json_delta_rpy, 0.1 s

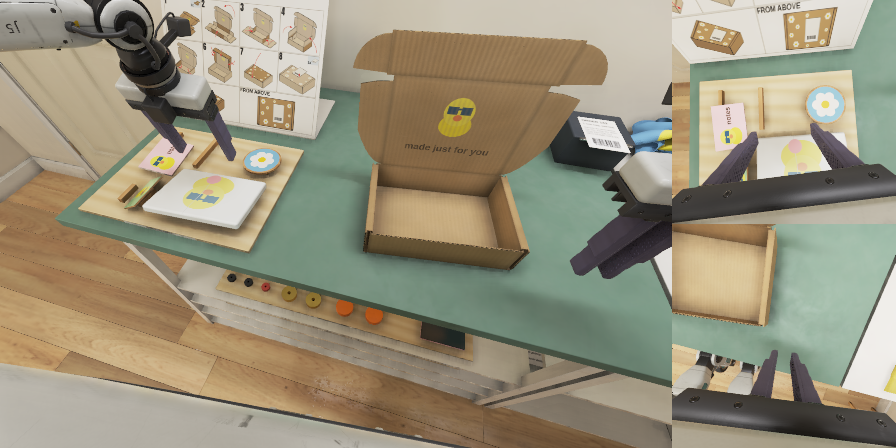R 388 -303 892, -1 0 -100, 1 -100 0, 24. L 573 350 861, 25 5 -97, -2 -100 -5, 96. Base. Head 9 53. Camera 144 12 1232, 60 10 -79, 16 -99 0

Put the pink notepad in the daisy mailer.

{"left": {"position": {"x": 5.8, "y": 22.8, "z": -2.1}, "rotation": {"roll": 0.3, "pitch": -1.2, "yaw": -0.1}}}
